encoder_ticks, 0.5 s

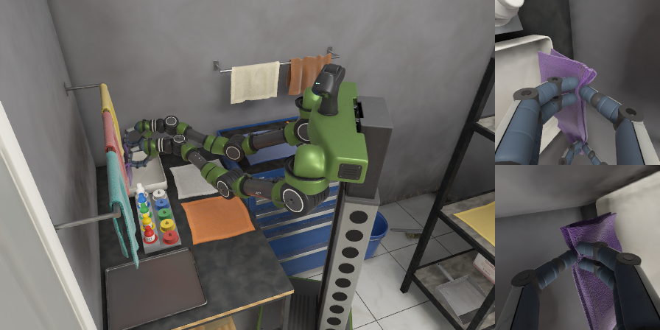R joints 10 55 50 69 -30 115, 956 -266 162, 76 25 -60, -57 -18 -80, 0, tips 0 -9 142, 12 7 144, -12 7 143. L joints -35 60 41 -85 -52 -102, 859 -107 163, 76 23 -60, 58 18 80, 1, tips 0 11 143, 12 -8 143, -12 -7 144. Torso joints 507. Base. Camera 104 1129 1104, 15 -80 -58, -98 -18 0
2158,2679,2617,2835,1709,3361,0,0,-9,142,12,7,144,-12,7,143,1652,2728,2520,1079,1457,890,1,0,11,143,12,-8,143,-12,-7,144,507,0,0,2048

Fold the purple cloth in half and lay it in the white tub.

2148,2699,2535,2970,1746,3211,0,0,15,127,12,-10,135,-12,-10,135,1669,2719,2494,1033,1503,949,0,0,-15,127,12,11,134,-12,10,135,507,0,0,2048
